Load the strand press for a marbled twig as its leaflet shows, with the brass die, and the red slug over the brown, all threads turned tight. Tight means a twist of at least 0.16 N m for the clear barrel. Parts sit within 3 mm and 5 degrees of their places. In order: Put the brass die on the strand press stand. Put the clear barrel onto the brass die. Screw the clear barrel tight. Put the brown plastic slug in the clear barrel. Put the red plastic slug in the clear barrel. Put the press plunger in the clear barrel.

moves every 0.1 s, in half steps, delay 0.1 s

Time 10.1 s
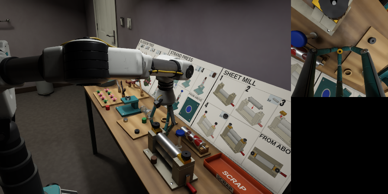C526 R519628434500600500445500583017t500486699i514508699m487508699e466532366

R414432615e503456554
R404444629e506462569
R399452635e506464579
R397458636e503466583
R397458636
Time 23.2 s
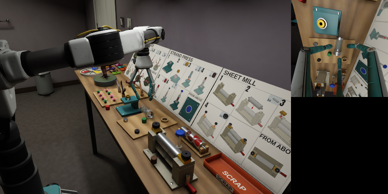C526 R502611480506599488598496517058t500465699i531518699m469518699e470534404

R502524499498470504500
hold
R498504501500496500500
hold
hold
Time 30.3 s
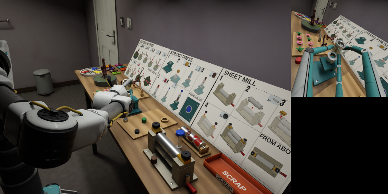C526 R481601488523517596597500477031t500471701i515506698m482508699e452564335

R493510505
R493512505
hold
hold
hold
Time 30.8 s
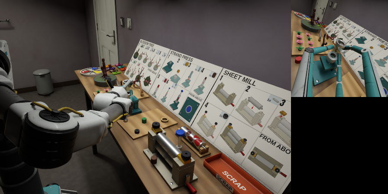C526 R481602489523516596597500477031t500471701i517506699m484508698e452565335

hold
R494504502
R494500502
R494496502
R494494502
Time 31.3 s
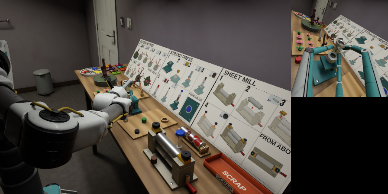C526 R481602489523516596597500477031t500471701i517506699m484508698e452565335

R495494503
hold
hold
R493496505
R492496503496500501500
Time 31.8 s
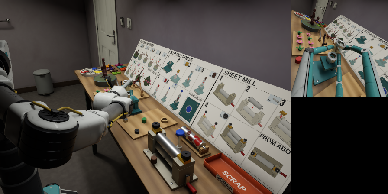C526 R481601489523517596597500477030t500471701i516506698m483508699e452564335

R492496503492500503500
hold
R493500505496502501500
R493504505
R493508505
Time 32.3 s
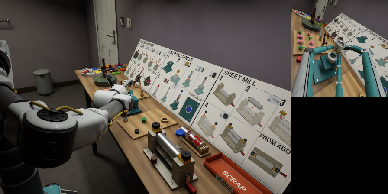C526 R481602488523520595597500476030t500471701i516506698m483508699e451566334

R493508505
hold
R492506503497500499500
hold
R492504503
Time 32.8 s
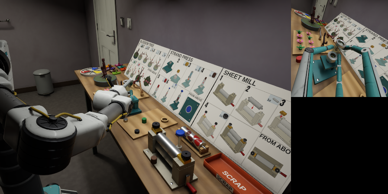C526 R481602488523520595597500476031t500471701i516506699m484508698e451567334

hold
hold
R492500503
R492496503
R492494506
R492490506
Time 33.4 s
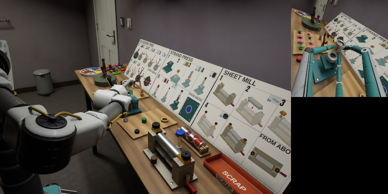C526 R481601488523521595597500476030t500471701i516506698m483508699e451567334

hold
hold
hold
hold
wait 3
R491500504503500498500
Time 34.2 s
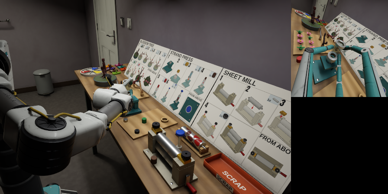C526 R481601488523521595597500476030t500471701i516506698m483508699e450567334

R491500504505500497500
R491502504
R491502504
R491506504
R491508504
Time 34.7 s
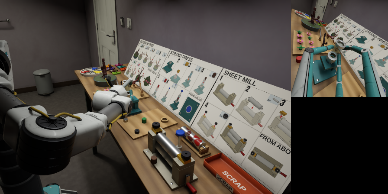C526 R481601488523519595597499476030t500471701i516506698m483508699e450567334

R493508505
hold
R493506505
hold
hold
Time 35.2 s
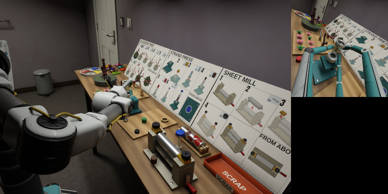C526 R480602489523518596597499476031t500471701i517506699m484508698e451567334

hold
R493500505496500501500e493510497
R493496505492500503500e492518496
R496492508486500505500e492528498
R497490509481500508500e498520504
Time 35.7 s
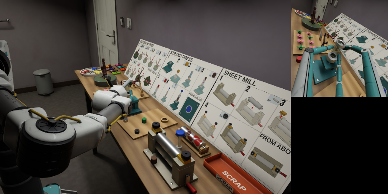C526 R481602489523521595597500476031t500471701i517506699m484508698e450570334

R496490512478500510500
R498490511478502510500
hold
hold
R495496503496500501500
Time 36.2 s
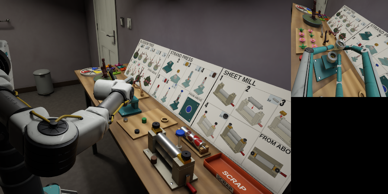C526 R481601490522533592597502476030t500471701i516506698m483508699e451570336

hold
hold
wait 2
R496498501498500501500
R496500501
R496502501
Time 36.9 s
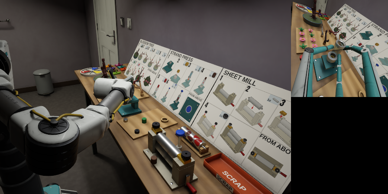C526 R481601490522535591597502476030t500471701i516506698m483508699e452570336

R497504502
R497504502
R495504503
R495504503
R495506503
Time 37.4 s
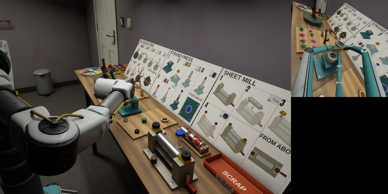C526 R481602490522535591597503476030t500471701i516506698m483508699e452570336

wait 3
Rt500506499i501502501m500501501
Rt500499500i499500500m500500501
Ri501500500m499500500
Rt500498500i501499499m498499499
Rt500498500i502500500m497500500
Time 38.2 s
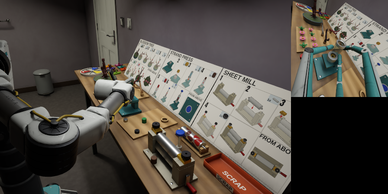C526 R481603490522535591597503476033t500469701i517507699m483510699e452571336

Rt500497500i503501500m496501500
Rt500494499i510507500m489506500
Ri511509500m488507500
Rt500499499i509508501m492506501
Rt500502499
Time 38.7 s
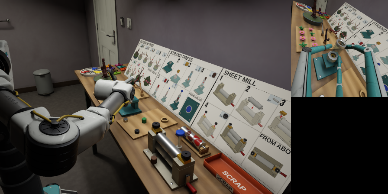C526 R481603490522535591597503476051t500463700i525513699m473515699e452571337

hold
hold
R493492497
R492486488
R490474482488496496500
R489462484465490488500
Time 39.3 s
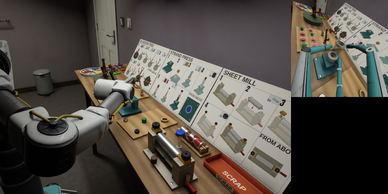C526 R481602488522536591597502476056t500465700i529517700m470517700e451569335

R487452492439480479500
R489450502420472472500
R494452512410464472500
R494456516407456474500e577390641
R495458521406450480500e571390667
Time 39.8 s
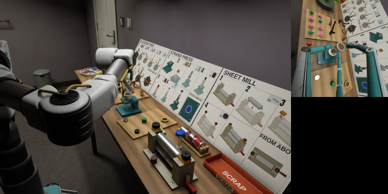C526 R479597487516568571598481496056t500465700i529517700m470517700e459558345

R494460523407444484500e556390677
R496462527410438489500
R497464531413432494500
R495476532423422497500
R494494531437410497500
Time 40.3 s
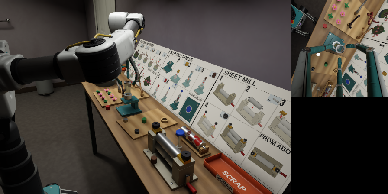C526 R479592488504597523587485547056t500465700i529517700m470517700e470537380

R494510523457412498500
R495518513477428499500
R496516505490452500500
R497510499497474499500
R497504499
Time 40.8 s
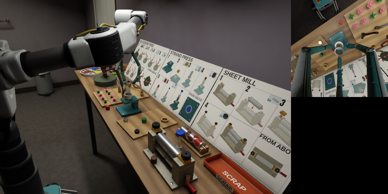C526 R478594490500600500553500585056t500465700i529517700m470517700e470533402

hold
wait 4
R498498501
R499498498
hold
hold
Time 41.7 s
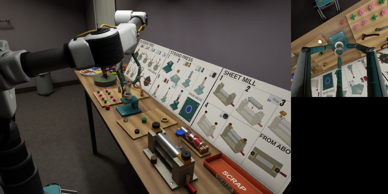C526 R478595490500600500551500586056t500465700i529517700m470517700e470534402

hold
hold
Rt500505500i495498500m505497500
hold
Rt500505500i495498500m505497500
Rt500505500i496497500m505497500
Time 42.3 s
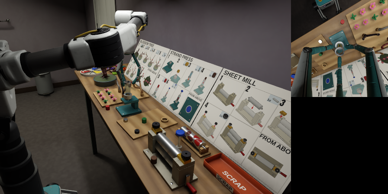C526 R478595490500600500551500586047t500470700i525515700m475515700e470534402

Rt500505500i496497500m505497500
Rt500505500i496497500m505497500
Rt500505500i495497500m505497500
Rt500505500i495498500m505497500
Rt500505500i495498500m501499499
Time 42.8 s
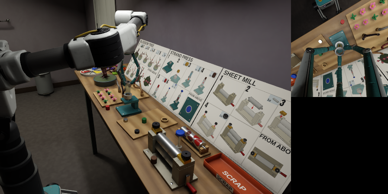C526 R478595490500600500551500586032t500478699i519511700m481512700e470534402

Rt500501500i499500500
Rt500507498i490494497m511493496
Rt500513495i482489493m521488493
Rt500513495i482489493
Ri482490493
R497498502499506498500
R497496502499516498500
R497496502500546500500m518489494
R497498502500584500500
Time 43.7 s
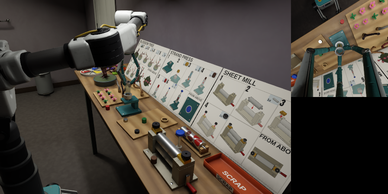C526 R478595490500600500553500585028t500480698i518509699m483511699e470534402

R497498502500618500500e498490497
R497498502500638500500i481492494
R497498502500646500500
R497498499500650500500
R497498499500650500500
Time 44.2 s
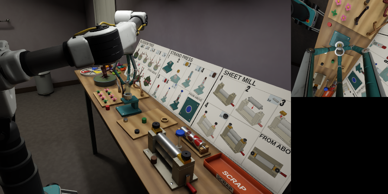C526 R478595490500600500599500517028t500480698i518510699m482511700e470531402

R497498499500650500500e497484495
R497498499500650500500
R497498499500650500500
R497498499500650500500t500515496i478491492m519487493
R497498499500650500500t500516495i475489490m522486491
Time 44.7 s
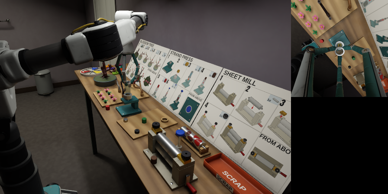C526 R478595490500600500573500432028t500480698i518510700m483511700e469529402

R496498501500650500500t500519494i473488489m524484490
R496498501500650500500m524485490
R496498501500650500500
R496496501499650498500e494480502
R496498501499652498500
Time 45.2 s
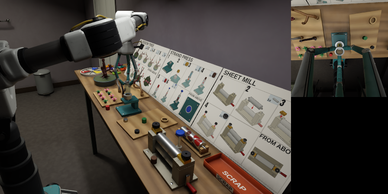C526 R478595490500600500480500402027t500480699i518510699m483510699e469526402

R496498501499652498500
R496498501502650499500
R496496501502650499500e494480502
R496498501500650500500t500515496i478490492m521488492
R496496501500650500500t500513497i482492494m518490494
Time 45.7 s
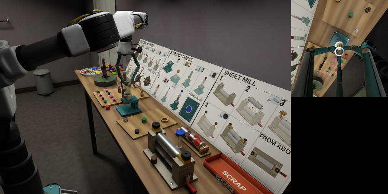C526 R478595490500600500406500467027t500480699i517510699m482510699e467522402

R496498501500650500500
R497498502500650500500m518491494e490474500
R496498501500650500500
R496498501500650500500
R496498501500650500500
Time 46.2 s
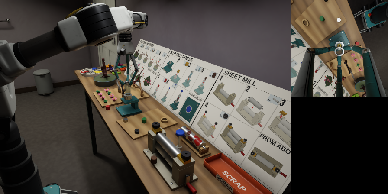C526 R478595490500600500429500571028t500480699i517510699m482510700e465516402

R497498502500650500500t500514496i481491493m520489493
R497498502500626500500t500515495i480490492m521488492
R497498502500584500500
Rt500513496i482491493m518490493
hold
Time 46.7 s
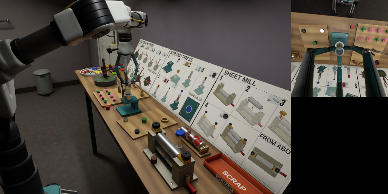C526 R478595490500600500503500600028t500480699i517510699m482510700e463512403

hold
hold
hold
R498496501500498500500t500506498i491496497m510495497
R498496501500494500500t500501500i499500500m500500501
R496498501500484500500t500499500i501500500m499501500
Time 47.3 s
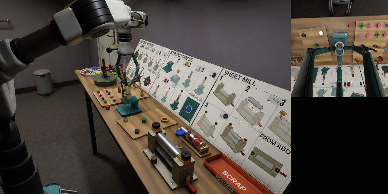C526 R478595490500600500509500600029t500480699i518510699m482510700e463512403

R496498501500470500500t500499500i501501500m499501500
R497498502500436500500t500498500i502501500m499501500
R498498501500400500500t500497500i502501500m498501500
R498498501500374500500t500495500i504502500m496503499
R497498499499362498500t500496500i504502500m497502499
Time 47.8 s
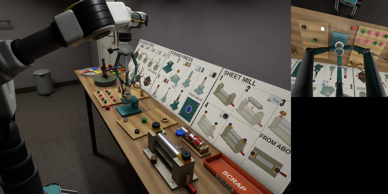C526 R478595490500600500480500598034t500477699i520512699m479512700e464514402

R498498501499358498500
R498498501499356498500e508522502
R498498501500356500500
R497498499500356500500
R496498501500356500500
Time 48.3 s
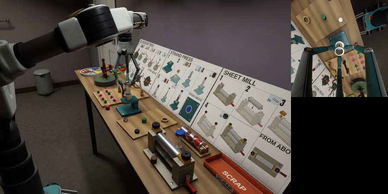C526 R478595490500600500408500540042t500473699i524514700m476514699e466519402

R496498501500356500500
R497498502500356500500
R498498501499356498500
R498498501500356500500e504514499
R496498501500354500500
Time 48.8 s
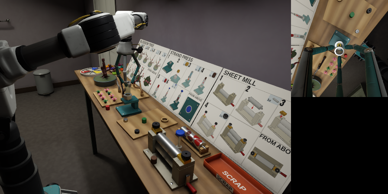C526 R478595490500600500416500445042t500473699i524514700m476514699e468524402

R497496502500354500500
R497498502500356500500
R498498501500356500500
R498498501500356500500
R497498499500356500500
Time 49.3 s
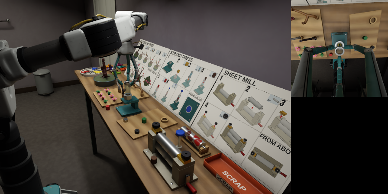C526 R478595490500600500500500400042t500473699i524514700m476514699e469527402

R496498501500356500500
R497498502500356500500
R497498502500354500500
R497498502500354500500e503512501
R498498501500354500500
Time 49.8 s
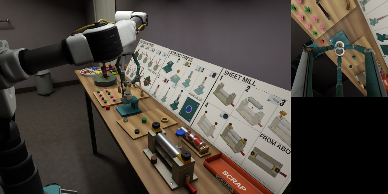C526 R478595490500600500583500445042t500473699i524514700m476514699e469530402

R497498499500356500500
R497498499500356500500
R496498501500356500500
R497498502500356500500
R497498502500356500500e501506502
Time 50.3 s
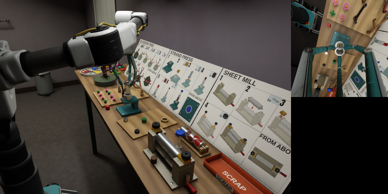C526 R478595490500600500588500548042t500473699i524514700m476514699e470533402

R498498501500362500500
R498496501500398500500
hold
hold
hold
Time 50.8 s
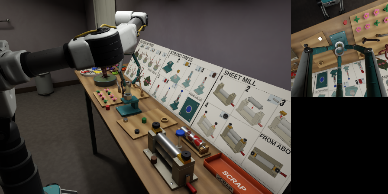C526 R478595490500600500535500594042t500473699i524514700m476514699e470534402

R496498501
hold
Rt500502500i497499500m502499500
R497498502499502498500t500504500i496497500m504498500
R497498502499506498500t500504500i496497500
R497498502500514500500t500504500i496497500m504498500
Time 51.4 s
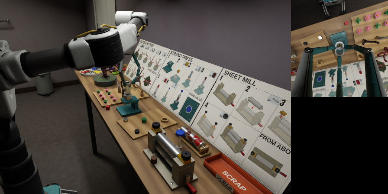C526 R478595490500600500533500595036t500476699i521512700m479512699e470534402

R498498501500530500500t500504500i495498500m504498500
R497498499500564500500t500504500i495498500m504498500
R497498499500600500500t500501500i498499500m501499500
R497498499500626500500t500507498i488495496m509493497
R498498501500638500500t500514495i479490491m518487492
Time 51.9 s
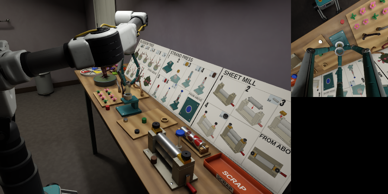C526 R478595490500600500558500581031t500479700i519510700m481512700e470533402

R498498501500644500500t500518494i473487489m524483490
R498498501499646498500t500517494
R497498499499646498500i474489490m522484491e497486499
R497498499501644497500
R497496499502644499500
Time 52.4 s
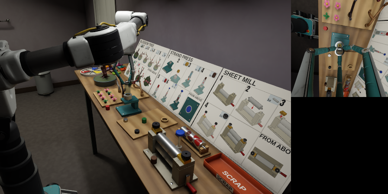C526 R478595490500600499600500498027t500480699i518508699m483511699e470532402

R497498499502646499500
R497498499500646500500
R497496499500646500500e497484499
R497496499500644500500
R497496499500644500500
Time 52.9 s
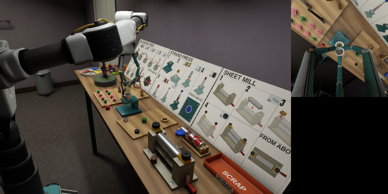C526 R478595490500600500545500411027t500480698i518509699m483511699e469528402

R497496499500646500500i473490490
R496496501500646500500
R496496501500646500500e494480499
R496496501500644500500
R496496501499644498500
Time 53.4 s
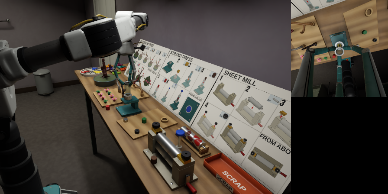C526 R479595490500600500459500409027t500480698i517509699m482510699e468526402

R496498501500646500500
R496496501500646500500
R496496501500646500500
R496496501500644500500
R496496501500644500500e492478503
